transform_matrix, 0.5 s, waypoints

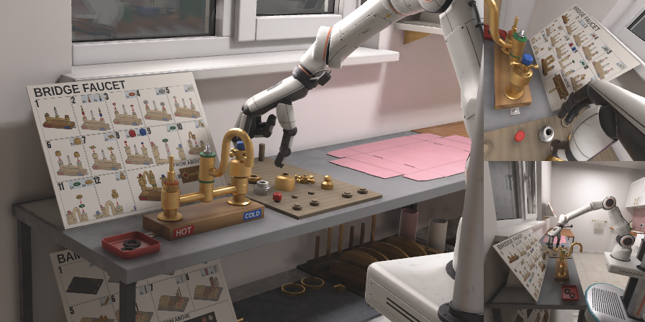R 678 156 90, -1 1 -100, 45 89 0, 46, tips 21 33 177, 33 100 179, 9 100 178, -14 57 94, -31 56 85. Base. Camera -927 921 559, 88 -39 -26, -39 -92 4
matrix: -0.892 0.452 -0.010 0.678 0.452 0.892 0.007 0.156 0.012 0.002 -1.000 0.090; gripper: 0.046; thumb: 0.021 0.033 0.177; index: 0.033 0.100 0.179; middle: 0.009 0.100 0.178; ring: -0.014 0.057 0.094; little: -0.031 0.056 0.085
base: 0.000 0.000 0.000

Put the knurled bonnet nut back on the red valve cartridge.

matrix: -0.892 0.452 -0.010 0.669 0.452 0.892 0.007 0.161 0.012 0.002 -1.000 0.030; thumb: 0.022 0.033 0.177; little: -0.030 0.056 0.085
